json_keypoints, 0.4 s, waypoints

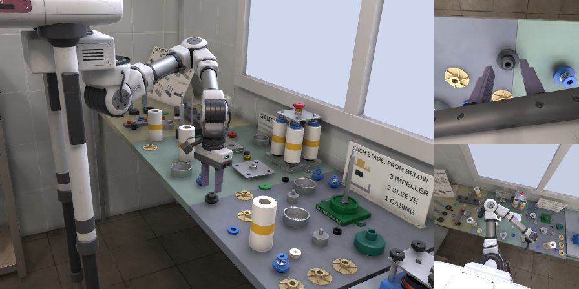R 467 -220 61, 0 -1 -100, -25 97 -1, 41. Base. Camera -38 -1109 588, 47 80 -36, 87 -49 4
{"arm": {"points": [467.4, -219.3, 180.9, 474.9, -250.0, 61.2, 459.3, -190.7, 60.7]}, "base": [0.0, 0.0, 0.000]}

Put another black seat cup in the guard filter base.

{"arm": {"points": [470.6, -217.1, 153.5, 478.0, -247.7, 33.7, 462.4, -188.4, 33.3]}, "base": [-0.5, 0.8, 0.000]}
